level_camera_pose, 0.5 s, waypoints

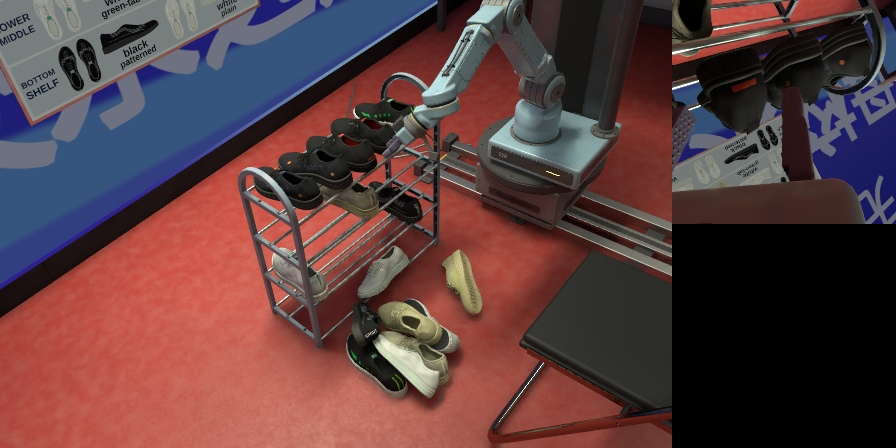R 35 970 1330, -73 68 -9, -16 -31 -94, 72. Base. Camera 1593, -7 67 74, 99 10 0
R509743582427568491484469406072 B500500500

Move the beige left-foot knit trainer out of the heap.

R527775578429559462540490409072
